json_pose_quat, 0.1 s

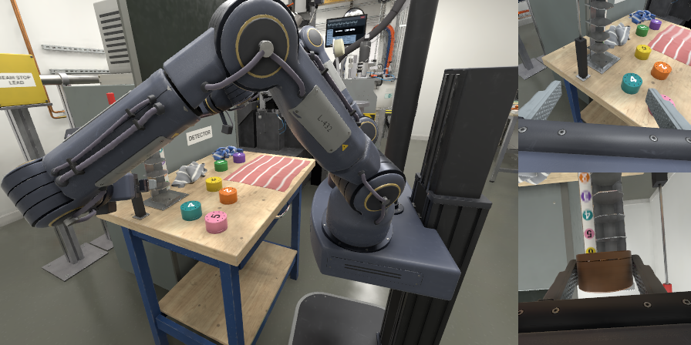R 588 40 1131, 91 -12 -41, 13 99 0, 66. L 558 331 1033, 43 -81 -39, -88 -47 0, 110. Base. Camera 121 686 1247, 30 -88 -37, -95 -31 -3
{"right": {"position": [0.588, 0.040, 1.131], "rotation": [0.543, 0.055, 0.837, -0.035], "gripper": 0.066}, "left": {"position": [0.558, 0.331, 1.033], "rotation": [0.283, 0.714, -0.432, 0.473], "gripper": 0.110}, "base": [0.000, 0.000, 0.000]}

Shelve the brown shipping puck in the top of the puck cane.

{"right": {"position": [0.609, 0.051, 1.148], "rotation": [0.544, 0.056, 0.836, -0.035], "gripper": 0.061}}
